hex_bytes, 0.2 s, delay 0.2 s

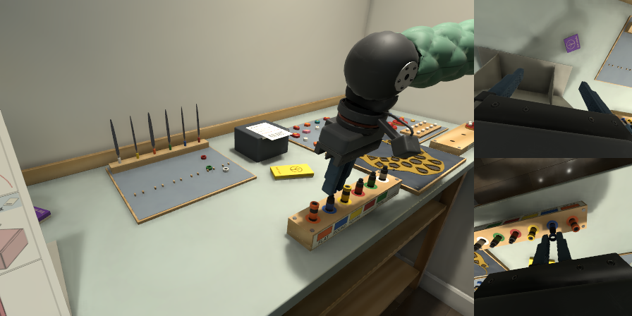R 170 260 413, -10 98 14, -81 0 -58, 15. L -427 112 336, 0 100 0, 81 0 58, 110. Base. Camera 349, 0 45 90, 100 1 0

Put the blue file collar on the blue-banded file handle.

8067FB82D800800800EB4800800800800800800000800800800
